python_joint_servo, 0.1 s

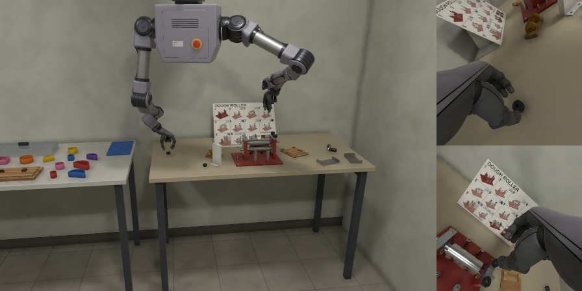R joints -45 62 126 27 -33 24, 321 -386 312, 0 0 -100, 94 34 0, 36, tips 15 21 125, 23 72 126, 5 72 125, -11 40 66, -27 38 59. L joints -13 6 80 45 -51 -75, 301 222 47, 0 0 -100, -59 80 0, 37, tips 16 -21 124, 23 -73 125, 5 -73 125, -11 -40 66, -27 -38 60. Torso joints 762. Base. Camera -1744 -383 822, 93 13 -34, 14 -99 0
right.servo_j([-0.781, 1.078, 2.196, 0.470, -0.571, 0.424])
right.gripper.move(0.036)
right.move_thumb(0.015, 0.021, 0.125)
right.move_index(0.023, 0.072, 0.126)
right.move_middle(0.005, 0.072, 0.125)
right.move_ring(-0.011, 0.040, 0.066)
right.move_little(-0.027, 0.038, 0.059)
left.servo_j([-0.225, 0.103, 1.402, 0.791, -0.892, -1.315])
left.gripper.move(0.037)
left.move_thumb(0.016, -0.021, 0.124)
left.move_index(0.023, -0.073, 0.125)
left.move_middle(0.005, -0.073, 0.125)
left.move_ring(-0.011, -0.040, 0.066)
left.move_little(-0.027, -0.038, 0.060)
torso.move(0.762)
base.move(0.000, 0.000, 0.000)

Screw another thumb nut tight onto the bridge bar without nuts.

right.servo_j([-0.781, 1.079, 2.196, 0.470, -0.571, 0.426])
right.move_ring(-0.012, 0.040, 0.066)
left.servo_j([-0.213, 0.102, 1.370, 0.802, -0.879, -1.334])
left.move_thumb(0.015, -0.021, 0.124)
left.move_ring(-0.011, -0.040, 0.065)
left.move_little(-0.027, -0.037, 0.060)
